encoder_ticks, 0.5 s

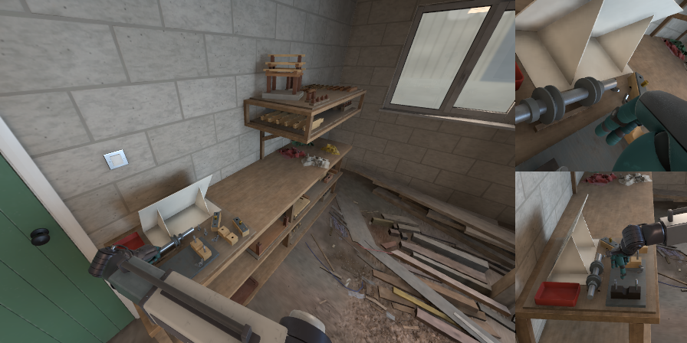R joints -27 86 123 -38 -82 86, 662 190 941, 0 -1 -100, 57 -82 1, 66, tips 15 7 122, 24 88 123, 6 88 123, -9 31 78, -18 32 70. Torso joints 683. Base. Camera 24 116 1684, 66 -53 -53, -62 -78 0
1741,3026,123,1621,1115,3026,66,15,7,122,24,88,123,6,88,123,-9,31,78,-18,32,70,683,0,0,2048

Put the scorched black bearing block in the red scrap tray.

1724,2988,159,1643,993,3253,67,15,7,122,24,88,123,6,88,123,-8,31,77,-18,33,70,683,0,0,2048
